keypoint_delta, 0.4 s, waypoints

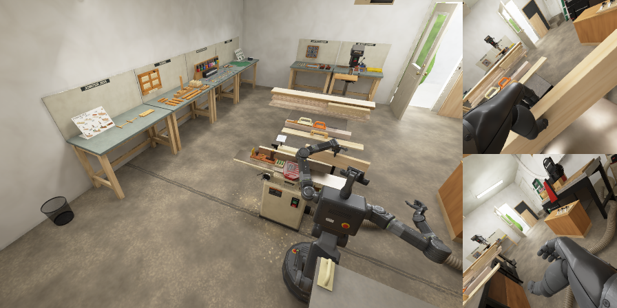R 1374 1268 1079, -7 20 98, 100 0 7, 57, tips 15 11 125, 21 83 126, 4 83 126, -13 84 122, -27 86 109. L 960 1177 1565, 9 99 9, -69 13 -71, 24, tips 14 -28 123, 18 -68 125, 3 -67 124, -14 -65 121, -28 -67 109. Base. Camera 2289, -1 59 80, 100 1 0

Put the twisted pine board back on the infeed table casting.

R501501498496499500505499501t500500500i500500500m500499500r500500500l500500500 L501496498509498512489502490t504455475i502529488m501510496r501507497l500500500 B500500500
